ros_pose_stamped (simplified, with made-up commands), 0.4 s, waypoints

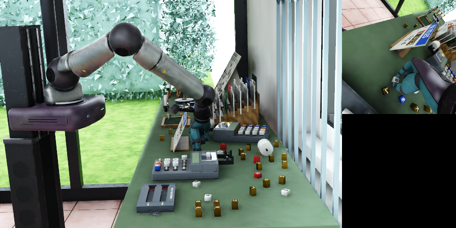R 500 122 19, 7 -14 -99, -42 89 -16, 6, tips 15 29 125, 16 57 126, 6 44 70, -10 40 62, -21 39 56. Base. Camera 828 -1436 501, -25 95 -21, 97 25 -5
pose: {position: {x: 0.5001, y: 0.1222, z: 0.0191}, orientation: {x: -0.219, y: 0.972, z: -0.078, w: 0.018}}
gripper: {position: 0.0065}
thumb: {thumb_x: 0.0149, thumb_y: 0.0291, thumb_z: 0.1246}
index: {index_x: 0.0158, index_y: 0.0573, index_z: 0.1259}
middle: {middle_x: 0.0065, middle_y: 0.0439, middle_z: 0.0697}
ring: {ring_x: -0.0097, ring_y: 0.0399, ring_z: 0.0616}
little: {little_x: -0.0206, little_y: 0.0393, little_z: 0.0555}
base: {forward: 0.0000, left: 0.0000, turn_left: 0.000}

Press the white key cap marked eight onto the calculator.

pose: {position: {x: 0.4990, y: 0.1064, z: 0.0591}, orientation: {x: -0.070, y: 0.994, z: -0.080, w: 0.005}}
gripper: {position: 0.0000}
thumb: {thumb_x: 0.0159, thumb_y: 0.0415, thumb_z: 0.1212}
index: {index_x: 0.0178, index_y: 0.0453, index_z: 0.1214}
middle: {middle_x: 0.0065, middle_y: 0.0440, middle_z: 0.0654}
ring: {ring_x: -0.0097, ring_y: 0.0399, ring_z: 0.0587}
little: {little_x: -0.0209, little_y: 0.0399, little_z: 0.0525}
base: {forward: -0.0003, left: 0.0003, turn_left: 0.000}
